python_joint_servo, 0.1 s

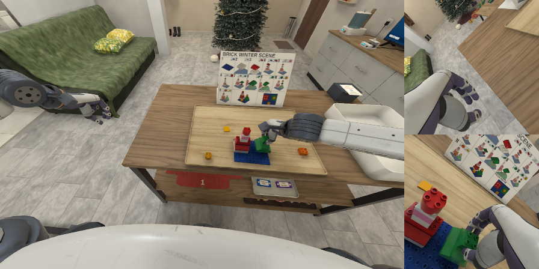R joints 96 63 -112 126 44 -62 79, 501 -241 894, 2 0 -100, 100 -2 2, 25, tips 13 26 124, 23 65 124, 5 66 123, -10 43 56, -22 41 51. L joints 62 95 -59 116 84 -55 15, 466 430 992, 1 0 -100, -99 17 -1, 16, tips 15 -31 124, 24 -62 126, 6 -62 125, -10 -40 66, -22 -39 60. Torso joints 660. Base. Head 5 51. Camera 120 8 1366, 63 5 -78, 9 -100 0
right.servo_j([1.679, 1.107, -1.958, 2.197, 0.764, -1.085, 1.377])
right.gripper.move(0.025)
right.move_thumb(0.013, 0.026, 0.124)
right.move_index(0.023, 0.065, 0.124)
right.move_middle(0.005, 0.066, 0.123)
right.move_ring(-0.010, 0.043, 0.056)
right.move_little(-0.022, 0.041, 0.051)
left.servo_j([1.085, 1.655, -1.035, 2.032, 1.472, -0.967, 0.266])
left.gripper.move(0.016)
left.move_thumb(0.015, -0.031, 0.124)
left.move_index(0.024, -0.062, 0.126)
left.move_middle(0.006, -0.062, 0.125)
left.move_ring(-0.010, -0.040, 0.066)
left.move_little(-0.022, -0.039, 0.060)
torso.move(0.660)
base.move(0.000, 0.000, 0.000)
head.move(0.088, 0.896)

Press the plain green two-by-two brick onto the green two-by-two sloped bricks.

right.servo_j([1.663, 1.101, -1.967, 2.182, 0.767, -1.072, 1.371])
right.gripper.move(0.010)
right.move_thumb(0.019, 0.067, 0.105)
right.move_index(0.021, 0.047, 0.117)
right.move_middle(0.005, 0.048, 0.116)
right.move_ring(-0.010, 0.044, 0.055)
right.move_little(-0.021, 0.041, 0.051)
left.servo_j([1.088, 1.642, -1.030, 2.024, 1.469, -0.981, 0.268])
left.move_thumb(0.015, -0.032, 0.124)
left.move_middle(0.006, -0.063, 0.126)
left.move_little(-0.021, -0.039, 0.060)
torso.move(0.658)
